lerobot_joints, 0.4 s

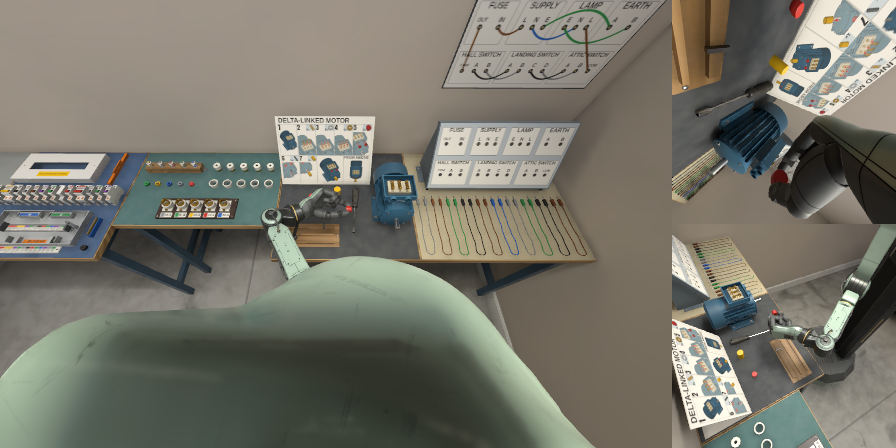R joints -47 12 77 -84 -92 -5, 544 131 189, 15 -99 -2, 98 15 -16, 7, tips 21 37 148, 22 73 150, 8 54 76, -14 52 67. Torso joints 752. Base. Camera 92 20 914, 46 15 -88, 31 -95 0
{"j1.pos": -47.3, "j2.pos": 12.0, "j3.pos": 76.7, "j4.pos": -83.6, "j5.pos": -91.9, "j6.pos": -5.3, "grip.pos": 6, "thumb_x.pos": 21.4, "thumb_y.pos": 36.9, "thumb_z.pos": 147.8, "index_x.pos": 21.7, "index_y.pos": 72.9, "index_z.pos": 149.7, "middle_x.pos": 8.4, "middle_y.pos": 54.0, "middle_z.pos": 75.8, "ring_x.pos": -13.5, "ring_y.pos": 51.8, "ring_z.pos": 66.9, "t1.pos": 751.7, "forward.pos": 0.0, "left.pos": 0.0, "turn_left.pos": 0.0}

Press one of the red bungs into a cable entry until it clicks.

{"j1.pos": -46.3, "j2.pos": 9.8, "j3.pos": 74.8, "j4.pos": -89.4, "j5.pos": -89.6, "j6.pos": -18.1, "grip.pos": 0, "thumb_x.pos": 27.9, "thumb_y.pos": 78.1, "thumb_z.pos": 128.7, "index_x.pos": 29.2, "index_y.pos": 33.1, "index_z.pos": 128.8, "middle_x.pos": 8.3, "middle_y.pos": 54.2, "middle_z.pos": 75.9, "ring_x.pos": -13.5, "ring_y.pos": 51.8, "ring_z.pos": 66.8, "t1.pos": 751.7, "forward.pos": 0.0, "left.pos": 0.0, "turn_left.pos": 0.0}
